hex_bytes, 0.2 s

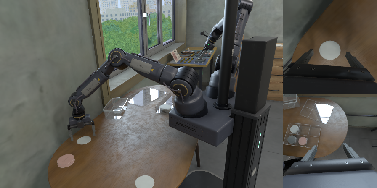R 443 334 1574, -49 86 14, 26 0 97, 88. L -367 620 974, 0 100 0, 95 0 30, 110. Base. Camera 1398, -2 37 93, 100 6 0

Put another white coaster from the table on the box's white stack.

8008008008008008003217F48048867F880A801010800800800
